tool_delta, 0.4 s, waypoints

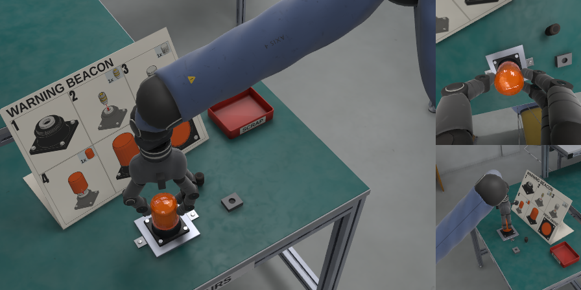R -121 988 697, 0 100 0, 98 0 22, 47, tips 0 -36 176, 15 34 178, -15 34 178. Camera 1080, 0 75 66, 100 1 0

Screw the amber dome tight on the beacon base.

R500500500499500597485t500531489i500478493m500476493
